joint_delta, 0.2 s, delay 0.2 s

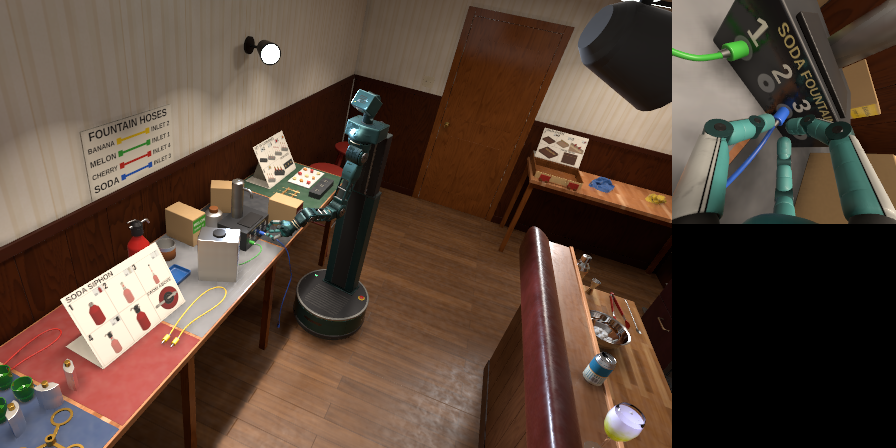R joints 11 11 99 -19 -62 112, 527 -238 936, 17 -87 -47, -83 -39 41, 20, tips 0 -22 150, 10 6 147, -19 11 151. Torso joints 714. Base. Camera 2091 828 2223, -78 -34 -53, -48 86 16

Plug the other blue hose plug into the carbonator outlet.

R489498514492484507511t500497502i510506504m498501501 B500500500
